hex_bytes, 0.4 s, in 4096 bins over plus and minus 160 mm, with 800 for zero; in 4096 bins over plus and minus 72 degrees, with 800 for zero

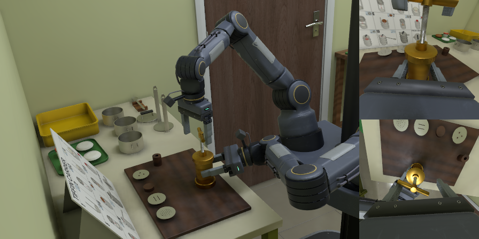R -6 594 1117, 0 100 0, -62 0 78, 93. L 8 712 1108, -97 24 3, 3 0 100, 57. Base. Camera 786, -4 43 90, 99 10 0

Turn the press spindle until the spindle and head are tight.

8B7B1080C8017FE80D26B7FF7FA803800800800973800800800
